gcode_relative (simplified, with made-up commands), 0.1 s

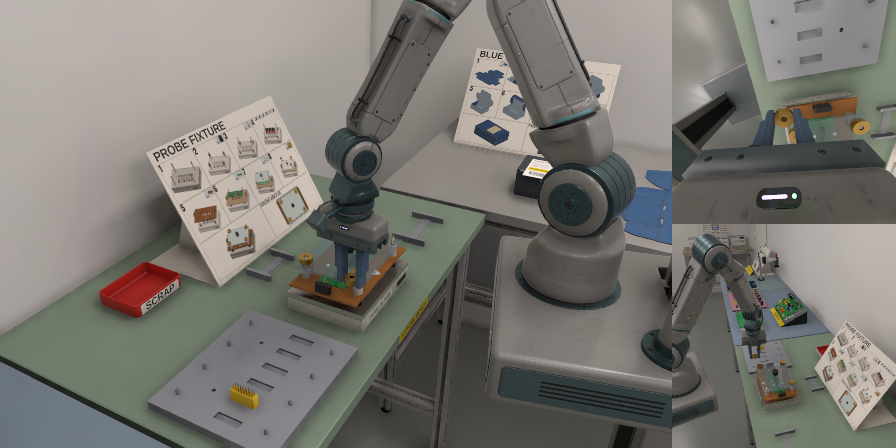R 409 62 134, 0 1 -100, 95 -31 -1, 25. Base. Camera 204 920 725, 23 -84 -48, -97 -26 0

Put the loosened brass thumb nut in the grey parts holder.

G91 G1 X3.4 Y18.2 Z-11.7 A-0.3 B-0.2 C-11.8 S21.8
